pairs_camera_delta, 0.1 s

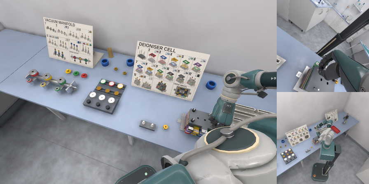R 364 148 594, 1 56 83, -32 78 -53, 6, tips 15 36 124, 23 57 125, 6 58 125, -10 43 56, -22 42 51. Base. Head -27 55. Camera 718, 0 -57 -82

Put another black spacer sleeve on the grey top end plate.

position x=+0 y=+4 z=+5 grip=-6 thumb thumb_x=+0 thumb_y=+12 thumb_z=-4 index index_x=-1 index_y=-6 index_z=-2 middle middle_x=+0 middle_y=-7 middle_z=-3 ring ring_x=+0 ring_y=+0 ring_z=+0 little little_x=+1 little_y=+0 little_z=+0 | base forward=+0 left=+0 turn_left=+0.0
